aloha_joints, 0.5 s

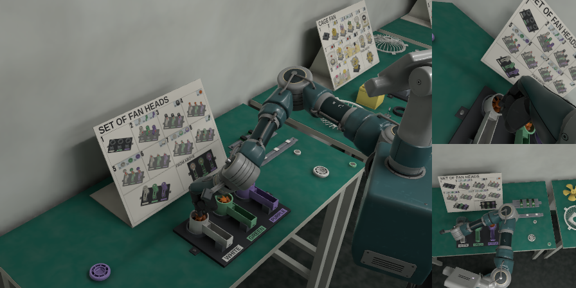R joints 92 34 -109 118 47 -86 112, 504 -60 72, 0 0 -100, 94 -34 0, 0, tips 21 44 80, 17 47 124, 6 44 74, -10 40 66, -22 39 60. Torso joints 657. Base. Camera 150 927 1035, 26 -78 -57, -93 -36 7
[1.610, 0.593, -1.909, 2.067, 0.820, -1.493, 1.957, 0.00, 0.021, 0.044, 0.080, 0.017, 0.047, 0.124, 0.006, 0.044, 0.074, -0.010, 0.040, 0.066, -0.022, 0.039, 0.060, 0.657, 0.000, 0.000, 0.000]

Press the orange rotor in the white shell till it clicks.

[1.579, 0.587, -1.922, 2.045, 0.791, -1.475, 1.960, 0.00, 0.021, 0.044, 0.080, 0.017, 0.048, 0.125, 0.006, 0.044, 0.074, -0.010, 0.040, 0.066, -0.022, 0.039, 0.059, 0.657, 0.000, 0.000, 0.000]
